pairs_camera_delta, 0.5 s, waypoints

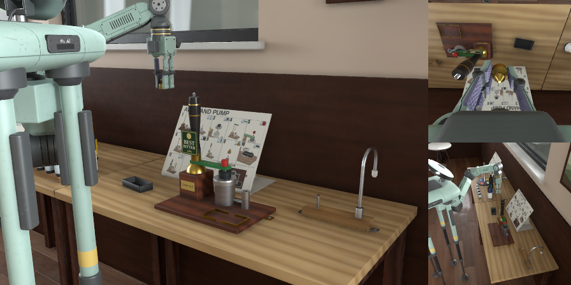R -168 -197 1437, 3 98 22, -79 -11 61, 30. Base. Camera 522, -2 -97 -23

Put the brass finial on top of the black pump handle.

position x=+84 y=+14 z=-55 rotation rx=-0.3 ry=-25.4 rz=-6.5 grip=-10 | base forward=+0 left=+0 turn_left=+0.0
